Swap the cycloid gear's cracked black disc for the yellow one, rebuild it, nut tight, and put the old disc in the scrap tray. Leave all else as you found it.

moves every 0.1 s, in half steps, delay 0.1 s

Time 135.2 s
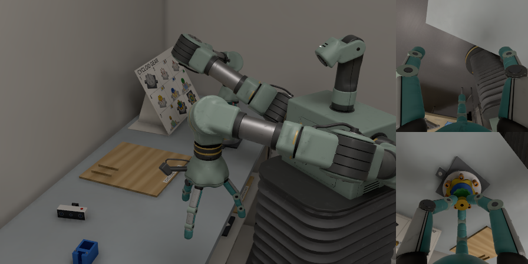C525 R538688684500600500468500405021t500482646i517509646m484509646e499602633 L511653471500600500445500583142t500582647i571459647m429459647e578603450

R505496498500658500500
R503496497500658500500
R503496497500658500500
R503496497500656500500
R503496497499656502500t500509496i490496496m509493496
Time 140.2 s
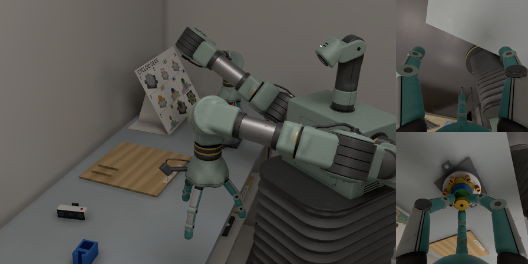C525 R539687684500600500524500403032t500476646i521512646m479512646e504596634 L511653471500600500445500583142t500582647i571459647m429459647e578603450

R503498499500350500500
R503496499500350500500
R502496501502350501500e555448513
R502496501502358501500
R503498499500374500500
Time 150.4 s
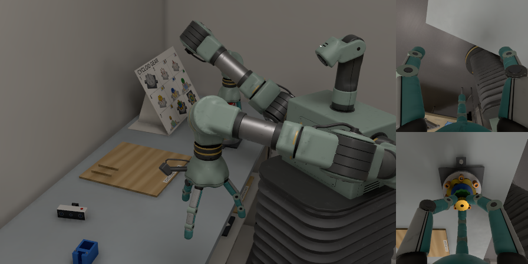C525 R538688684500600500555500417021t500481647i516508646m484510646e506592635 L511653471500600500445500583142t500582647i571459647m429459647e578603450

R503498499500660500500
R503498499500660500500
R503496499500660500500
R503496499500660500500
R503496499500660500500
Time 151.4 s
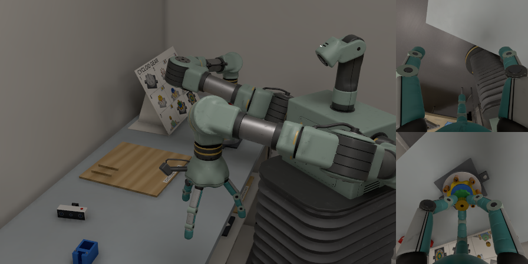C525 R539688684500600500402500482021t500482647i516509646m484510646e492622634 L511653471500600500445500583142t500582647i571459647m429459647e578603450

R502496501502660501500
R502496501500660500500
R504496502500660500500
R504498502499660502500
R504498500502660501500
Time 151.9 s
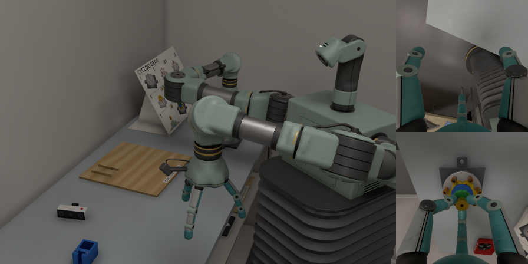C525 R538688684500600500443501582021t500482647i516509646m484510646e491635635 L511653471500600500445500583142t500582647i571459647m429459647e578603450

R504496500502660501500
R504496500500652500500i488496495m509492495
R504496500500636500500
R504496500500596500500
R504496500500556500500
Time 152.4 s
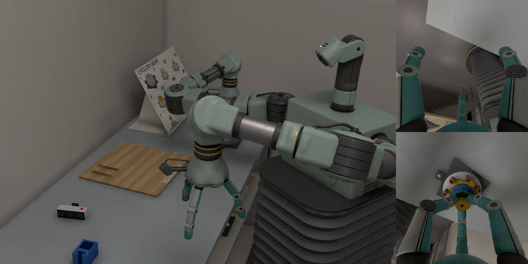C525 R538688684500600500537500593021t500482647i516509647m484509646e492647637 L511653471500600500445500583142t500582647i571459647m429459647e578603450

hold
hold
hold
hold
Rt500507497i491496496m507495497
R504496500500496500500t500503499i497499499m502498499
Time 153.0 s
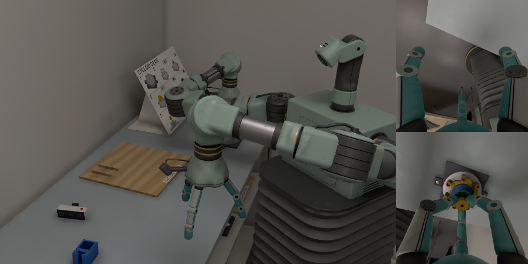C525 R538688684500600500552500585021t500482647i516509647m484509646e492650638 L511653471500600500445500583142t500582647i571459647m429459647e578603450

R504496500500488500500t500499500i501500500m499500500
R504496500500472500500t500498500i502501500m498501500
R503498499500438500500t500497500i503502500m497502500
R503498499500402500500t500496500i503502500m496502500
R503498499499372502500i503502500m498502500e488444482
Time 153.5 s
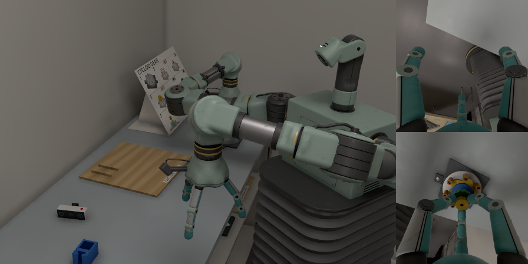C525 R539688684500600500536500593027t500478647i518511647m481511646e492649638 L511653471500600500445500583142t500582647i571459647m429459647e578603450

R503498499499358502500t500498499m499501500
R502496501499352502500
R502496501502350501500
R502496501502350501500m499500500
R503498499502350501500
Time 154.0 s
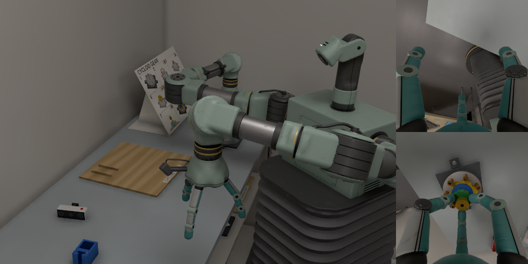C525 R538688684500600500448500585032t500475646i521512647m479512646e491637636 L511653471500600500445500583142t500582647i571459647m429459647e578603450

R503498499500350500500
R503498499500350500500
R503496499500350500500
R502496501500350500500
R503496499500350500500
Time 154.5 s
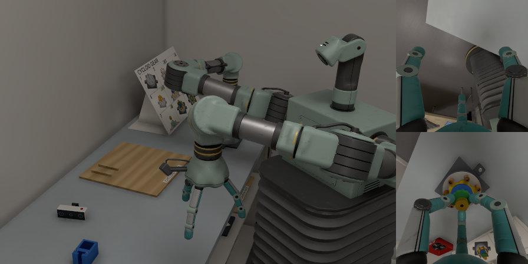C525 R538688684500600500400500505033t500475646i521512647m479512646e492625634 L511653471500600500445500583142t500582647i571459647m429459647e578603450

R502496501502350501500
R503496499502350501500
R503496499502350501500
R503498499500350500500e528426495
R504498500500348500500
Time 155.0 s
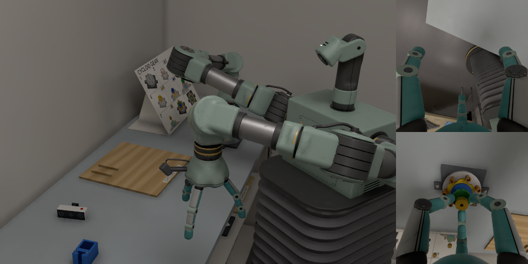C525 R538688684500600500440500420033t500475646i521512647m479512647e495613633 L511653471500600500445500583142t500582647i571459647m429459647e578603450

R502498501500348500500
R504496502500348500500
R502496501500350500500
R503496499502350501500
R503496499502350501500
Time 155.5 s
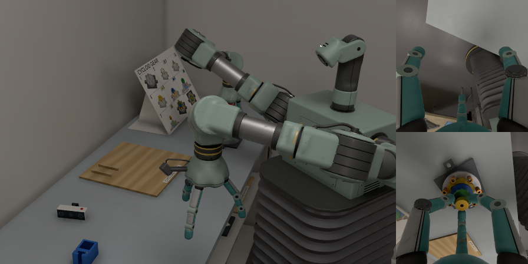C525 R538688684500600499534499406033t500475646i521512647m479512647e502598634 L511653471500600500445500583142t500582647i571459647m429459647e578603450

R503498499502350501500
R503498499500350500500
R503498499500352500500
R502496501500358500500
R502496501500374500500
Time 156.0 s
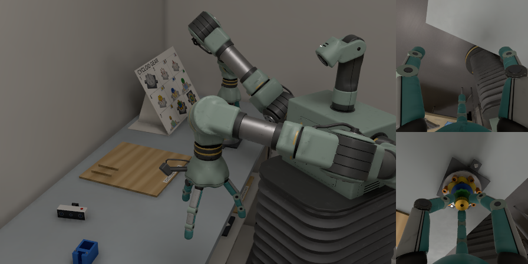C525 R538688684500600500597500475033t500475646i521512647m479512647e513585637 L511653471500600500445500583142t500582647i571459647m429459647e578603450

R502496501500410500500
R502496501500448500500
hold
hold
hold
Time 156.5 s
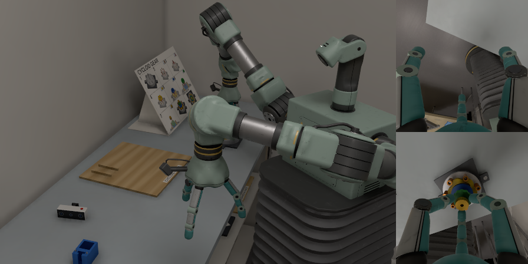C525 R538688684500600500597500524033t500475646i521512647m479512647e521578639 L511653471500600500445500583142t500582647i571459647m429459647e578603450

R504498500
Rt500504500i496497499m504498500
Ri495497499
R503498499500502500500t500504500i495497500m504498500
R503498499500504500500t500505500i496498500m504498500
R503498499500508500500t500499500i496498500m504498500
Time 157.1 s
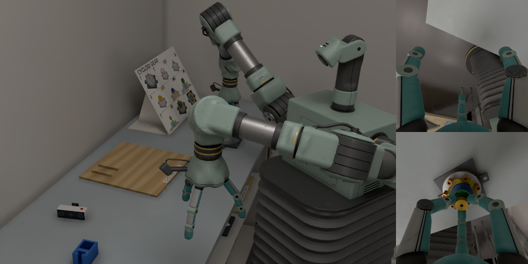C525 R538688684500600500597500524026t500479646i518510646m481510647e522578639 L511653471500600500445500583142t500582647i571459647m429459647e578603450

R503498499500520500500t500501499i498499499m502499499
R503498499500538500500t500504498i494497497m505497497
R503498499500576500500t500508497i490495495m509495495
R503498499502612501500t500509497i488494494m510493495
R503498499502640501500
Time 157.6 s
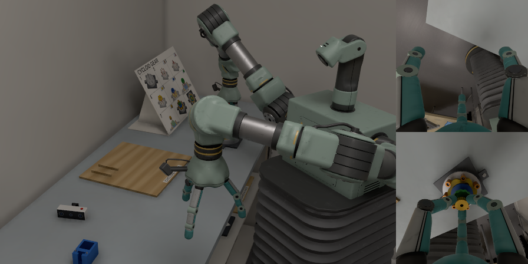C525 R538688684500600500600500507022t500480646i516508647m484510646e519580639 L511653471500600500445500583142t500582647i571459647m429459647e578603450

R503498499502652501500i488495494
R503498499499658502500
R503496499499658502500
R503496499499660502500
R503496499500660500500
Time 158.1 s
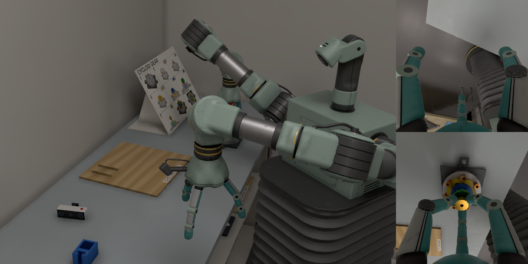C525 R538688684500600500571500430021t500481646i516508646m485510646e506593635 L511653471500600500445500583142t500582647i571459647m429459647e578603450

R503498499500660500500i487497494m509492495
R503498499500660500500
R502498501500660500500
R502496501500660500500
R502496501500660500500
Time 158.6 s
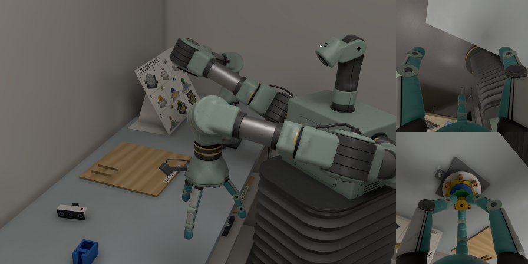C525 R538688684500600500466500406021t500481646i516508646m484509646e497607633 L511653471500600500445500583142t500582647i571459647m429459647e578603450

R502496501500660500500
R502498501500660500500
R504498502500660500500
R504498502500660500500
R504496500500660500500
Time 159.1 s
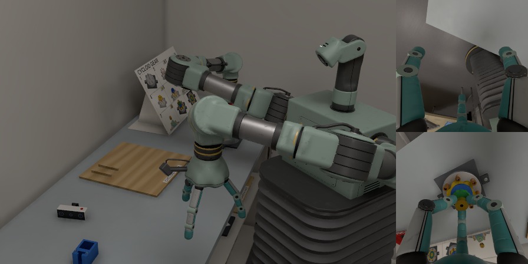C525 R538688684500600500402500482021t500481646i515508646m484509646e492622633 L511653471500600500445500583142t500582647i571459647m429459647e578603450

R504496500500660500500
R504496500500660500500
R504498500500660500500
R504498500502660501500
R504498500502660501500
